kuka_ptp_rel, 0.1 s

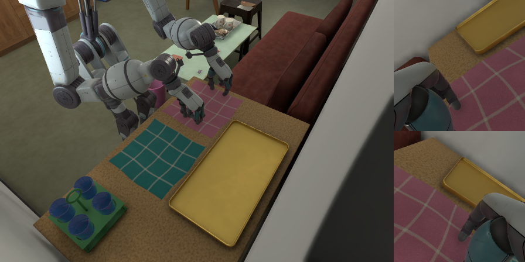R joints 12 12 -16 123 -6 -84 28, 532 -149 29, -5 0 -100, 99 -15 -5, 26, tips 21 25 153, 22 89 154, 9 54 93. L joints 22 16 -28 117 3 -82 25, 564 59 33, -4 1 -100, -99 15 4, 29, tips 22 -23 153, 22 -90 155, 8 -54 93. Torso joints 525. Base. Camera 898 -771 811, -31 56 -77, 89 46 -2

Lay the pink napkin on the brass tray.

R: PTP_REL {A1 -0.12, A2 0.04, A3 0.02, A4 -0.10, A5 -0.01, A6 0.22, A7 0.03}
L: PTP_REL {A1 -0.13, A2 0.03, A3 -0.01, A4 -0.07, A5 -0.06, A6 0.19, A7 0.02}
L: GRIP(20.2)
L: SET_thumb({thumb_x -0.9, thumb_y 9.5, thumb_z 2.0})
L: SET_index({index_x -2.0, index_y -12.6, index_z 2.0})
L: SET_middle({middle_x 0.8, middle_y 0.0, middle_z 3.1})
